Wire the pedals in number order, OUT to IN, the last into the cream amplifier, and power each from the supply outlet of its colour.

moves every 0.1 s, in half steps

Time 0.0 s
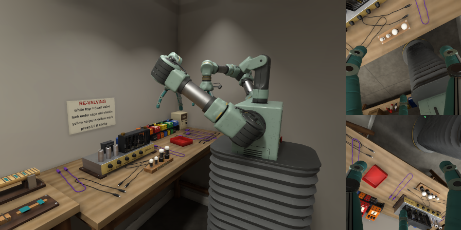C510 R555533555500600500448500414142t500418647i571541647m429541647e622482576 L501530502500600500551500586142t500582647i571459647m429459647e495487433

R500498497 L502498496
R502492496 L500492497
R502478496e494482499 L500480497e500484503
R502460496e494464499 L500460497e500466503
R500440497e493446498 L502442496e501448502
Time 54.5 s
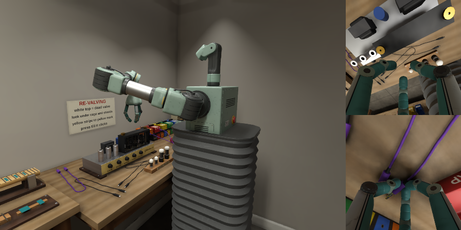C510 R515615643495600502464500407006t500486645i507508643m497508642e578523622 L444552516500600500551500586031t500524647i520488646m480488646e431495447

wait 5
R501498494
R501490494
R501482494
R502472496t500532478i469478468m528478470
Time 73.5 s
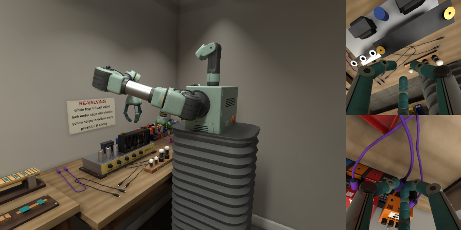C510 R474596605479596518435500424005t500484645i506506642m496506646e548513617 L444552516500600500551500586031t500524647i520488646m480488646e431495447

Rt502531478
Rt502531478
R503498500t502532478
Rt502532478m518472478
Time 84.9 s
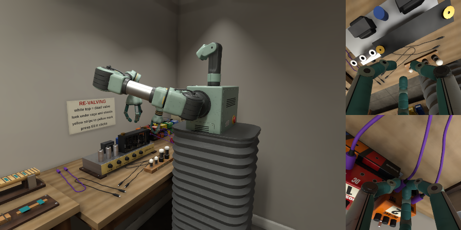C510 R465597612479597510456500410007t500486645i509509643m499508642e542516615 L445552516500600500551500586031t500524647i520488646m480488646e431495447

hold
hold
R489492506
R494490499
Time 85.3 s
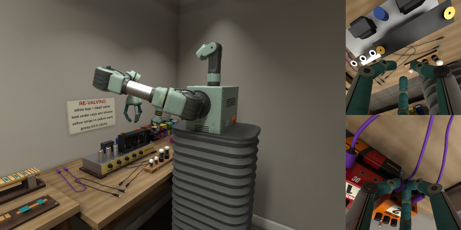C510 R464597612479597510456500410007t500486645i509509643m499508642e542516615 L444552516500600500551500586031t500524647i520488646m480488646e431495447

R494490499
R490490503
R490492503
R488492501501498502500
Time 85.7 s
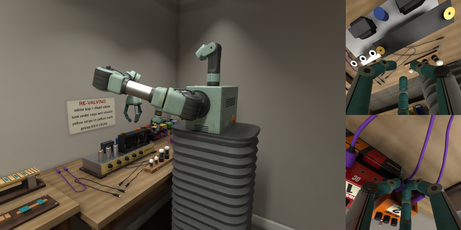C510 R463597612479597510456500410007t500486645i509509643m499508642e542516615 L444552516500600500551500586031t500524647i520488646m480488646e431495447

R490490503
hold
hold
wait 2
R485490506
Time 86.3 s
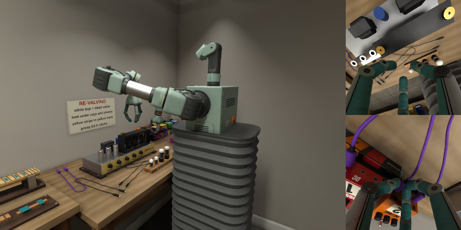C510 R463597612479597510456500410007t500486645i509509643m499508642e542516615 L444552516500600500551500586031t500524647i520488646m480488646e431495447

R480490510
R478490511
R477490510
hold
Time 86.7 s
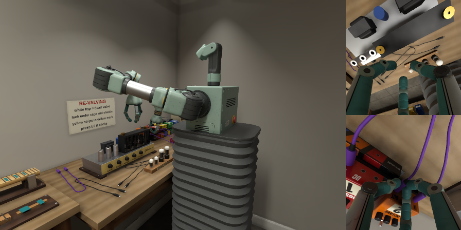C510 R463597613479597510456500410007t500486645i509509644m499508642e541516615 L445552516500600500551500586031t500524647i520488646m480488646e431495447

R482490509
R486490505
R494490502e499488498
R502490499e504492502
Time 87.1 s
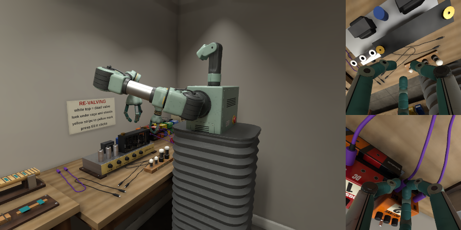C510 R463597613479597510456500410007t500486645i509509644m499508642e541516615 L444552516500600500551500586031t500524647i520488646m480488646e431495447

R505490496e507492502
R506490495
hold
hold
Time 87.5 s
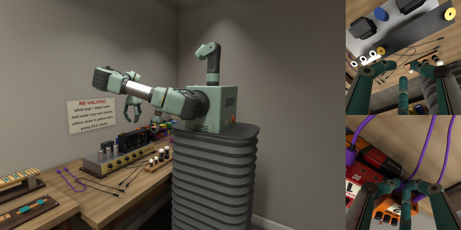C510 R463597612478597511456500410007t500486645i508509643m499508642e542515615 L444552516500600499551500586031t500524647i520488646m480488646e431495447

hold
hold
hold
R503494498t500519489i480486485m517486484
R502496499t500499500i499500500m501500500
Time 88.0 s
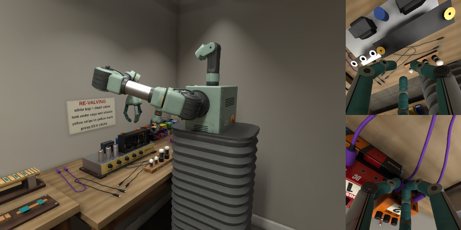C510 R463597612478597511457500410007t500485645i509509644m498508643e542515615 L444552516500600500551500586031t500524647i520488646m480488646e431495447

Rt500499500i501501500m499501500
Rt500498500i502501500m498501500
R503498498t500497499i502501499m497501499
R502496496t500501499i498499499m500499499
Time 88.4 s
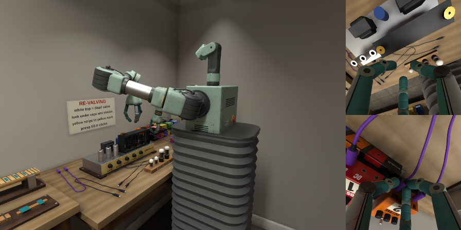C510 R463596612478597511457500410013t500482645i511511644m496509642e542515615 L444552516500600500551500586031t500524647i520488646m480488646e431495447

R504492495t500495501i505501501m490504502
R506486495t500495501i507501502m486504503
R511478492t500494501i508501502m484505504
R517466490t500497501i506501502m484504504
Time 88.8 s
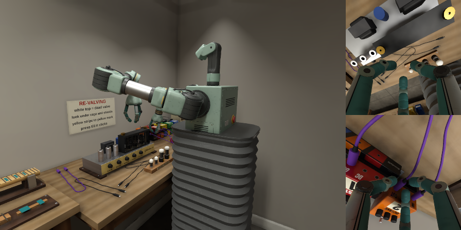C510 R464594612478597511457500410026t500477646i518511646m485513645e543514616 L444552516500600500551500586031t500524647i520488646m480488646e431495447

R527450490m485503504
R541438494m494499501
R558428507m500498500
R572424523500502500500i501500500m503498500
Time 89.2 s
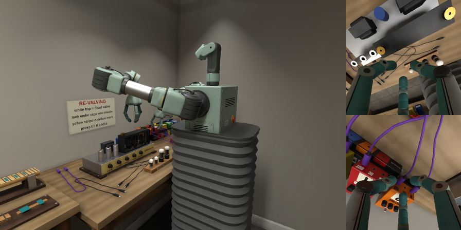C510 R470585612478597511457500410033t500476647i520512647m477513647e549509617 L444552516500600500551500586031t500524647i520488646m480488646e431495447

R585428544m503499500
R594438562
R602456576499502498500e602488513
R608474584e604496509
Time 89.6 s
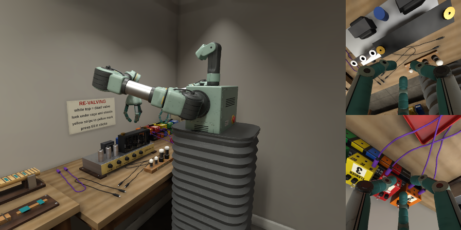C510 R486576622478597511456500410032t500476647i521512647m479512647e566504620 L444552516500600500551500586031t500524647i520488646m480488646e431495447

R610492587499504498500
R612508589
R610520587
R610528587502502499500
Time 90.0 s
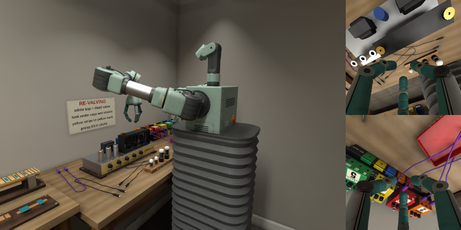C510 R504577637478597510454499411032t500476647i521512647m479512647e584507621 L444552516500600500551500586031t500524647i520488646m480488646e431495447

R609536586
R610540587502504499500
R609540586
R609540586
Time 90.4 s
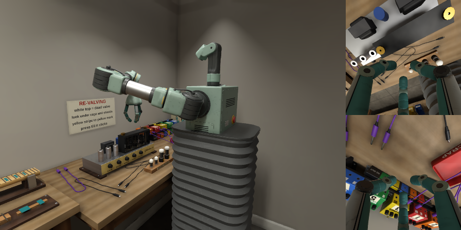C510 R521584652479597511453500412032t500476647i521512647m479512647e597513620 L444552516500600500551500586031t500524647i520488646m480488646e431495447

R602542579
R594544572500502500500
R576542558
R557540542
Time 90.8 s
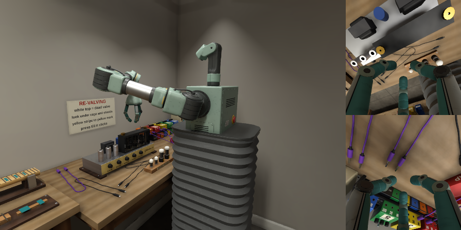C510 R536592664478597511452499412032t500476647i521512647m479512647e605518618 L444552516500600500551500586031t500524647i520488646m480488646e431495447

R535532524
R517524510
hold
R502504499
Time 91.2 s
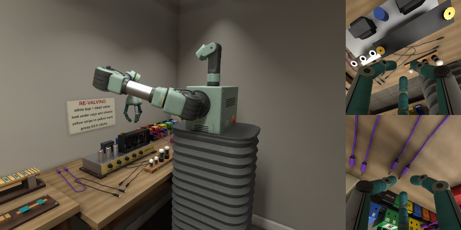C510 R539596666479597511452499412032t500476647i521512647m479512647e606519618 L444552516500600500551500586031t500524647i520488646m480488646e431495447

hold
hold
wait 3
R501496494
hold
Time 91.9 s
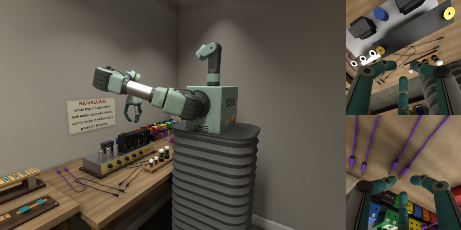C510 R539596666479597511452500412032t500476647i521512647m479512647e606520618 L444552516500600500551500586031t500524647i520488646m480488646e431495447

hold
R499494496
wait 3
R496510495
R494526495500502500500
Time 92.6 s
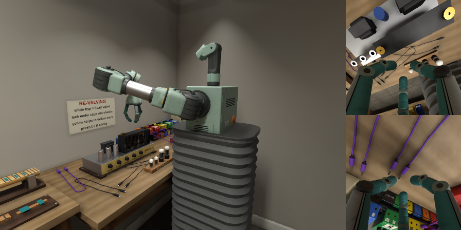C510 R538596666479597511452500412032t500476647i521512647m479512647e605520618 L444552516500600500551500586031t500524647i520488646m480488646e431495447

R490548493
R484564492502504499500
R487570492
R490564493
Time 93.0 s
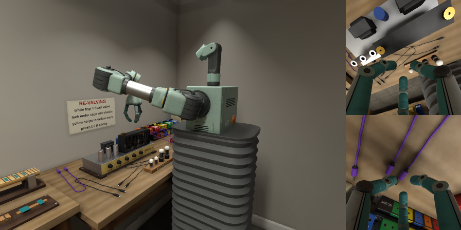C510 R536606666479597512451500413032t500476647i521512647m479512647e601522619 L444552516500600500551500586031t500524647i520488646m480488646e431495447

R496550495
R499538496501500502500
R500524497
R500514497t500505500i496498500m504498500
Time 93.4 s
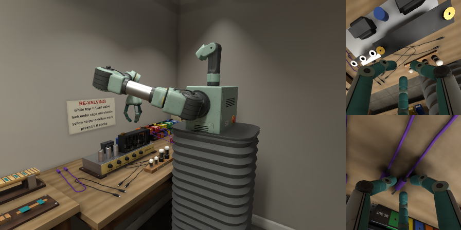C510 R536614665479597512450500413031t500476647i520511646m479512647e599524620 L444552516500600500551500586031t500524647i520488646m480488646e431495447

R500508497m505497500
R500508497t500505500i495497501m505497500
R500508500t500505500i499499502m505497500
R500508500t500505500i499499502m505497500
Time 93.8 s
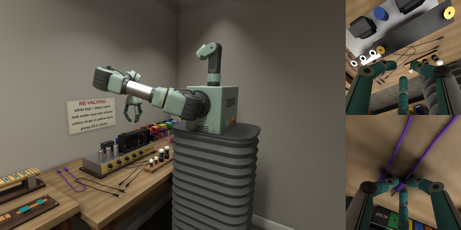C510 R536614665479597512450500413018t500482647i512508645m484509647e598525620 L444552516500600500551500586031t500524647i520488646m480488646e431495447

Rt500501500i504501502m505497500
R500508497t500507497i495496498m509495495
Rt500521488i478486485m526485481
R500508497t500533477i466479468m536478464
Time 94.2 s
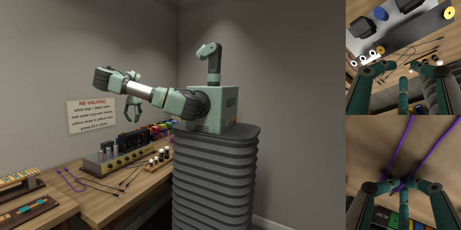C510 R536615666479597513450501413009t500485646i509507644m492507644e598525620 L444552516500600500551500586031t500524647i520488646m480488646e431495447

Rt500536473i465477462m533478465
Rm531477464
Rt500534475i467478464
hold
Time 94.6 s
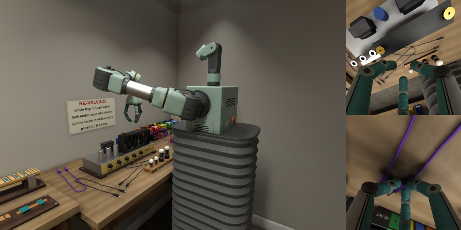C510 R536615666479597513450501413006t500487645i507508643m496508643e598525620 L444552516500600500551500586031t500524647i520488646m480488646e431495447

hold
R500498493
R500492493
R501482494
R502474496
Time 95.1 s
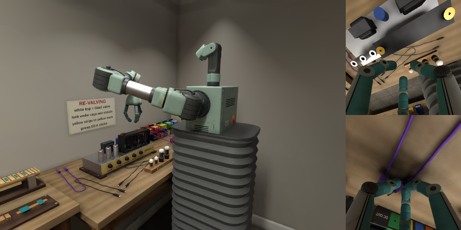C510 R535614665479597512450500413006t500487644i507508643m496508643e598525620 L444552516500600500551500586031t500524647i520488646m480488646e431495447

R502466496t500529480i471479471m527478471
R501464494t500524485i476482479m522481479
R498452494
R491438492500498500500
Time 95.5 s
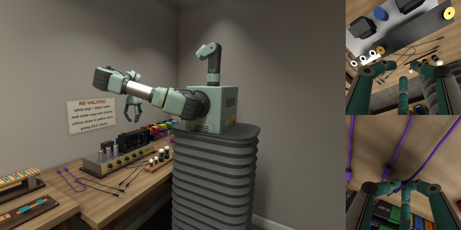C510 R536608665479597512450500413006t500486645i507508643m496508643e600523619 L444552516500600500551500586031t500524647i520488646m480488646e431495447

R482420483500494500500
R472410473499492498500e499470498
R455412456499488498500e487466502
R437422442499488498500
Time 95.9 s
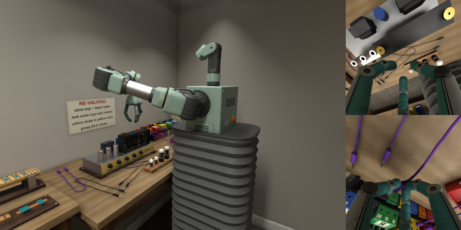C510 R530595661479597511455500411006t500486645i507508643m496508643e602519619 L444552516500600500551500586031t500524647i520488646m480488646e431495447

R419440428500486500500
R410460423500486500500
R406480425500488500500
R411494434499490498500
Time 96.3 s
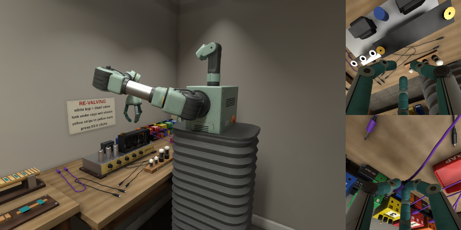C510 R516589649478597509461500408006t500486645i507508643m496508643e595515620 L444552516500600500551500586031t500524647i520488646m480488646e431495447

R422510453499492498500
R436520471
R451528492498496501500
R465530504
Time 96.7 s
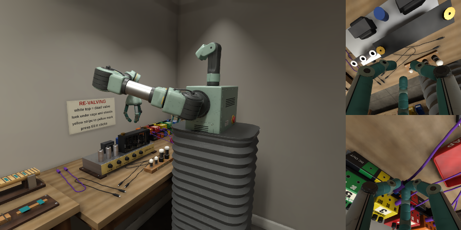C510 R505593645479597508464500407006t500486645i507508643m496508643e585515622 L444552516500600500551500586031t500524647i520488646m480488646e431495447

R476526508
R485518506501500502500
R492510503
hold
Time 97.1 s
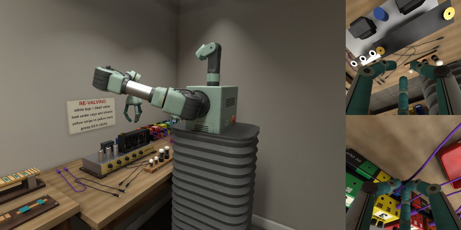C510 R503596647478597508464500407006t500486645i507508643m496508643e580517622 L444552516500600500551500586031t500524647i520488646m480488646e431495447

hold
hold
R496496498
R491496502502502499500
R483496508
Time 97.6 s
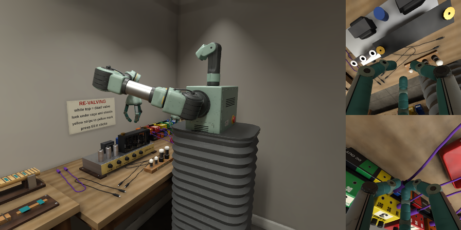C510 R502596647478597508464500407006t500486645i507508643m496508643e580517622 L444552516500600500551500586031t500524647i520488646m480488646e431495447

R478496511500504500500e464494499
R477496512500504500500e460498500
R478496511e464500499
R482496509e467502500
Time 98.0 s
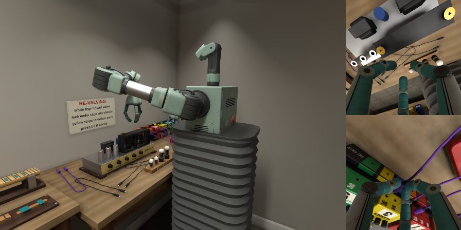C510 R498596649479597509462500407006t500486645i507508643m496508643e575516622 L444552516500600500551500586031t500524647i520488646m480488646e431495447

R486496508
R489496506
R492496503
hold
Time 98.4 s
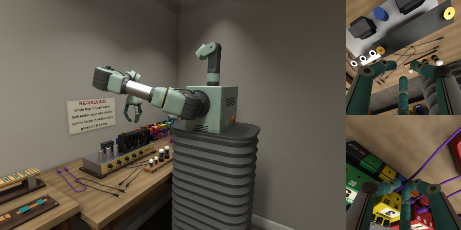C510 R496597651479597509462500407006t500486645i507508643m496508643e572517622 L444552516500600500551500586031t500524647i520488646m480488646e431495447

hold
hold
R500496497
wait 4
R496496501
R490494503
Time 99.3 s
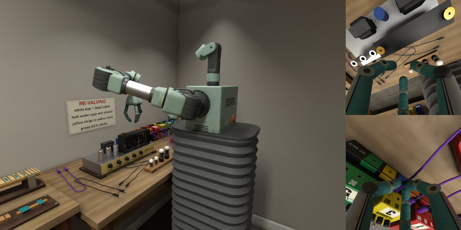C510 R496597651479597509462500407006t500486645i507508643m496508643e572517622 L444552516500600500551500586031t500524647i520488646m480488646e431495447

R482494509
R477494512
R474494515t500528482i472480474m525479474
R475496514t500531479i469479469m528478469
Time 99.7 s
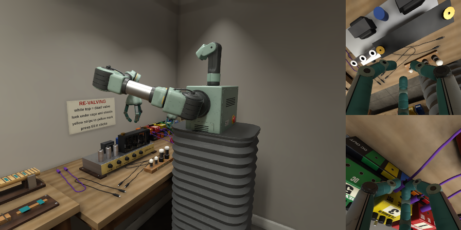C510 R493597653479597508462500407006t500486645i508508644m497508643e568517622 L444552516500600500551500586031t500524647i520488646m480488646e431495447

R480494510t500534475i466477463m530476464
R482494509
hold
hold
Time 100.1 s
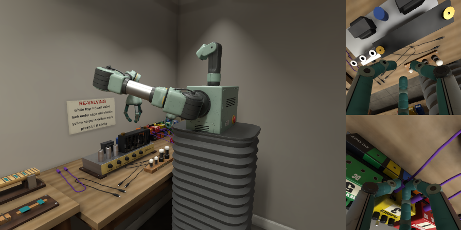C510 R491597654479597508462500407006t500487644i507508643m497509643e565518622 L444552516500600500551500586031t500524647i520488646m480488646e431495447

hold
hold
hold
R491494502501500502500
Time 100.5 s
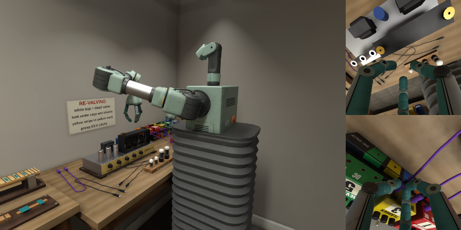C510 R491597654479597508462500407006t500487644i507508643m497509643e565518622 L444552516500600500551500586031t500524647i520488646m480488646e431495447

R488494504
R485494506
R485494506
hold
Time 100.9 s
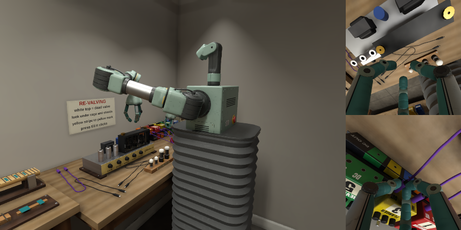C510 R491597654480598508461500408006t500487644i508508644m498509643e564518621 L445552516500600500551500586031t500524647i520488646m480488646e431495447

hold
R491494502
R496494498
R501494494
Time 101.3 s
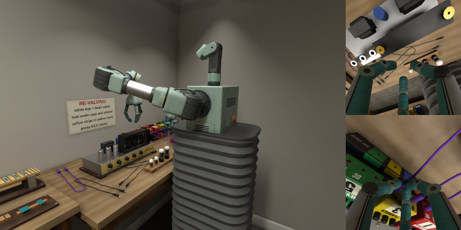C510 R491597654479598508461500408006t500487644i508508644m497509643e564518621 L444552516500600500551500586031t500524647i520488646m480488646e431495447

R504494492
R504494492
hold
R502494493
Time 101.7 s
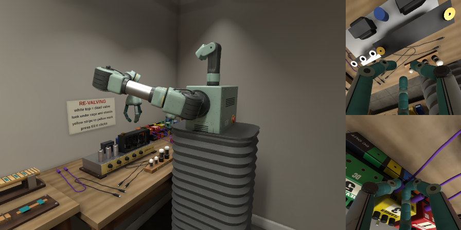C510 R491597654479597509462500408006t500487644i507508643m497508643e566518622 L444552516500600499551500586031t500524647i520488646m480488646e431495447

hold
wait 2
R501494494t500530479i469479468m529479468
R499496496t500516490i483487486m514488486
Rt500498500i504498500m494500500
